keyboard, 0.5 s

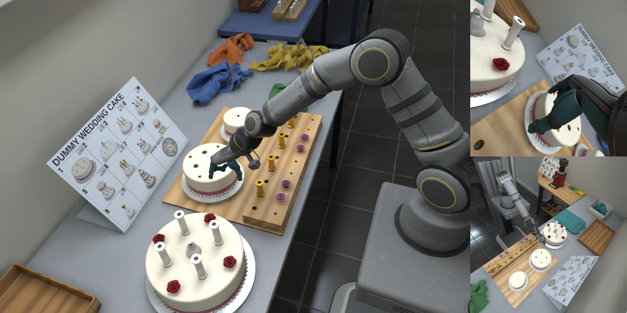R -114 756 675, -3 100 1, -99 -3 15, 48, tips 13 -2 104, 13 80 106, 5 37 63. Base. Camera 902, -8 71 70, 99 11 0

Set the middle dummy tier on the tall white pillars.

> d4 r1 w71 k1 q15 j10 x22 thumb 0 9 0 index 0 -8 1
